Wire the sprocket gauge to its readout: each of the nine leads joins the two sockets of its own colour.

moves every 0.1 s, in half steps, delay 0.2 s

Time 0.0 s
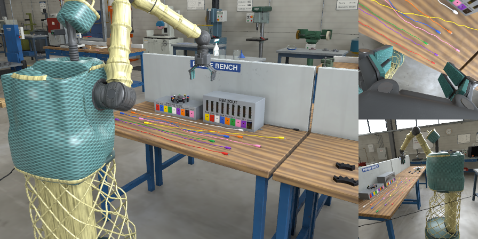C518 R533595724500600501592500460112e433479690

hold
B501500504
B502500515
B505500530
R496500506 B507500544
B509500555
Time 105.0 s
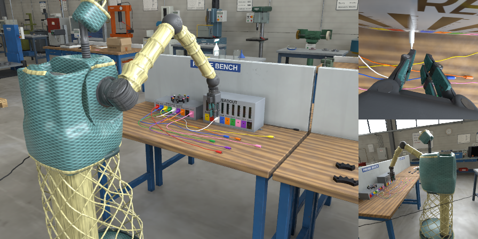C518 R556665779505600504565500424024e491518725

R508488462500538500500
R510492460500538500532
R508494460500538500500
R510496458498538500500
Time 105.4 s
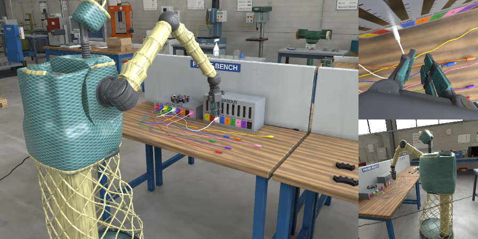C518 R558661771507600503541500409024e487515725

R510498458498536498500
R510498458500536498500e483500511
R510500458500538500500
R510500458500538500500
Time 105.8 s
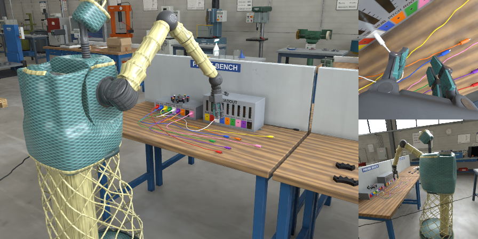C518 R560661761508600501511500401056e484514726

R510504458500538498500
R510506458500538498500
R508508460498538500500
R508512462498538500500
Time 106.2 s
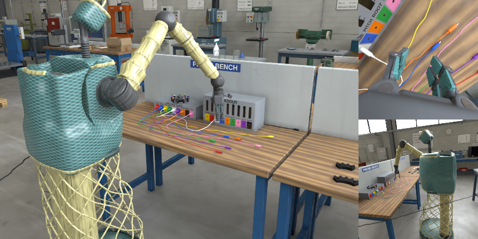C518 R563661752509600499482501402056e482514728

R508518464498538498500
R508526464500536498500
R508536468500534500500
R505542476500524500500
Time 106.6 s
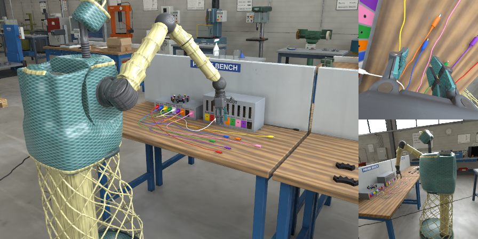C518 R565664744508600496455500411056e481517730

R503540488500512500500
R500530496
hold
hold
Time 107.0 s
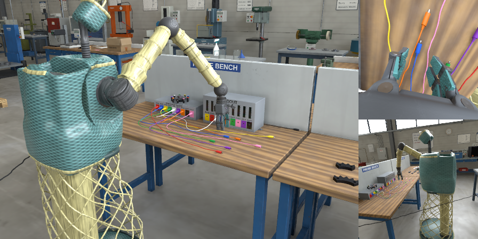C518 R566672740507600495442500418056e485523732

hold
hold
hold
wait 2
R498510502504500498468
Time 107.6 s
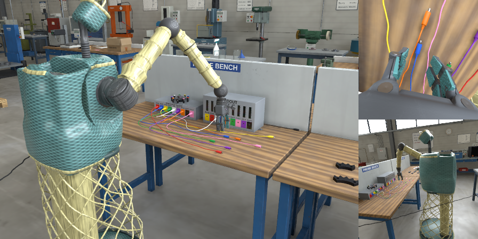C518 R566674740507600495442500418056e486524733

R498520506512500497500
R498534506518498497500
R498540504518498495500
R498540502512500497500
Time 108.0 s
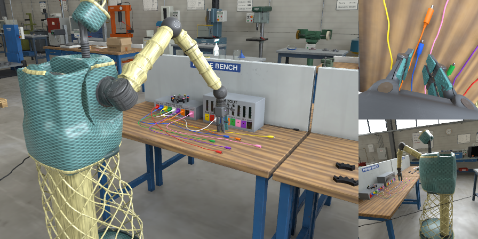C518 R566677741509600501442506418024e490523730

R498530502506500498500
R498522502
R498514500
R498508500
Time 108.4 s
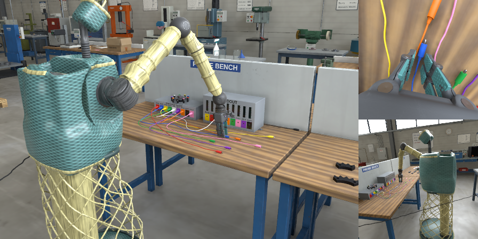C518 R566684741511599508443513419024e501523721

R498506500500500500477
hold
hold
hold
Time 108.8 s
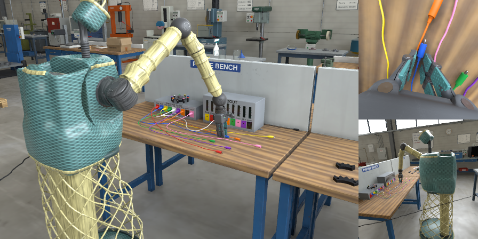C518 R565685741510599508443513419013e503524721

hold
hold
R500482502500498500500
R500458504498492502500
R497448510498480502500
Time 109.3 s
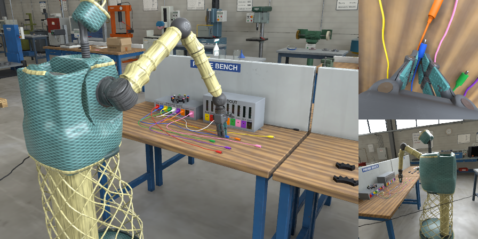C518 R565685741511599509443513419013e503524721

R495450514498470502500e476474495
R497456518498464502500e480476493
R497460518496462502500e487478489
R497462518496462502500e491478485
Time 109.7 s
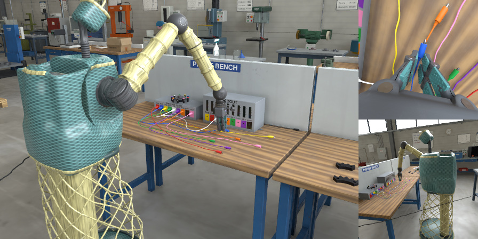C518 R565675743508599509458512410013e498518720

R497462520498462502500e493480486
R495466522498462502500e495484490
R497472524496462500500e494486492
R497476528496462500500e496490494
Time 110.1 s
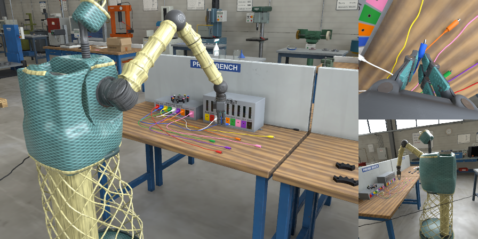C518 R564667747505600508485509402013e495513717

R494480530498464500500e496494496
R494484532498464500500
R494488534498462500500
R492492538496462500500
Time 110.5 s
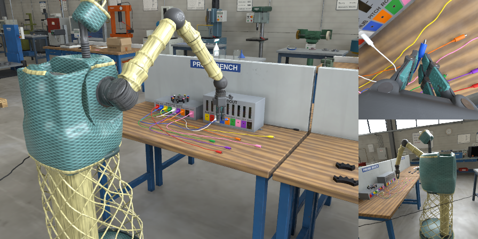C518 R563662753503600507513507401013e494511716

R492498538496462500500
R492500542498462500500
R494504542498462500500
R496506540498462498500
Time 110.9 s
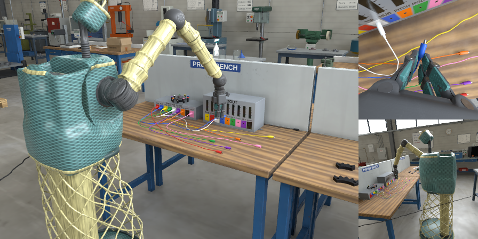C518 R562661760502600505537504407013e494512717

R492510538498462498500
R492516534498464498500
R494524532498464498500
R496534530498466498500
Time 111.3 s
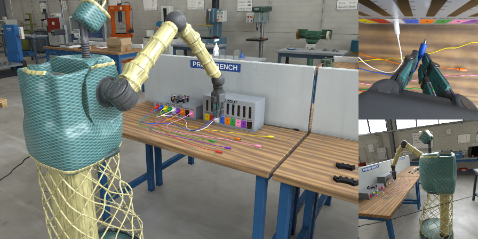C518 R560663770501600503564502423013e496515719

R495544524498470498500
R497546514500480498500
R498538504
R498522500
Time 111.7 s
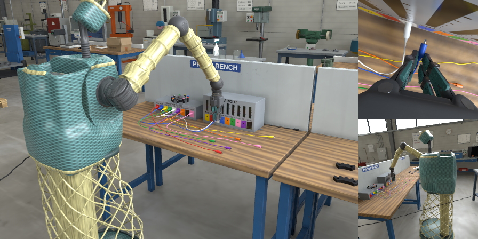C518 R560671775502600502581499441013e499521722

hold
hold
hold
hold
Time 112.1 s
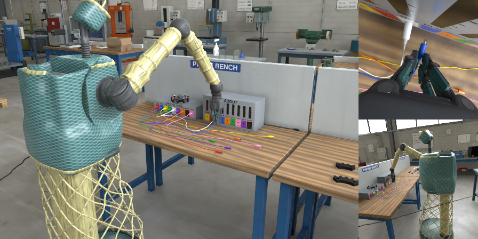C518 R560675776502600503581500442013e501525723

hold
hold
R491478489
R483458475500502500500
R488450459500514500500
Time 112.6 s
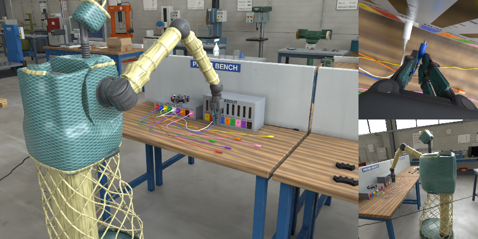C518 R559674775502600502581500442013e501525723

R501458450500528500500
R516474455500536500500
R526490461500538498500
R526498465500538498500
